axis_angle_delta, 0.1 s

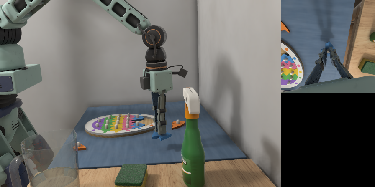R 592 -238 77, 1 0 -100, 33 -95 1, 12. Base. Camera 542 -1088 373, -1 98 -21, 100 -1 -6

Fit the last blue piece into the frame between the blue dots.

position: -1.4 5.9 0.4; rotation: -0.01 0.04 -1.00 13.0; gripper: 0.0
base: 0.0 0.0 0.0
